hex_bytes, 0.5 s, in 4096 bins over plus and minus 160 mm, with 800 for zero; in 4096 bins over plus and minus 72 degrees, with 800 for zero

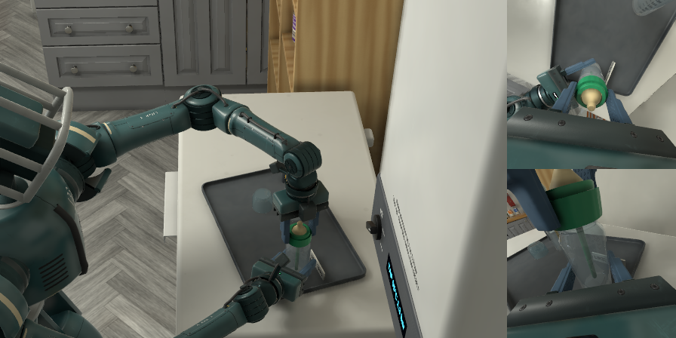R 118 1390 1309, 52 21 82, 84 0 -54, 55. L 113 1299 1301, 1 100 -1, 92 -1 38, 53. Base. Camera 1443, 1 65 76, 100 -1 0

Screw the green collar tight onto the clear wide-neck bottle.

8008008008008008008E48007FF8027FB7FFE46916800800800
